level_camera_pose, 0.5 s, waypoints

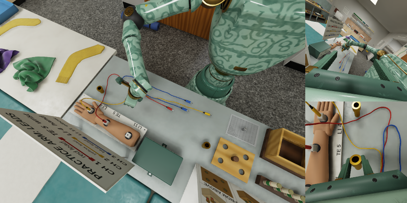R -145 656 278, -42 90 10, 27 2 96, 30. L 457 320 53, -91 7 40, 33 -44 84, 110. Base. Camera 737, -3 93 38, 100 3 0
R464664320458590510527502596030 L614580263409507540533456584110 B500500500

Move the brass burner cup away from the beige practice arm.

R467665318430570515523501597020
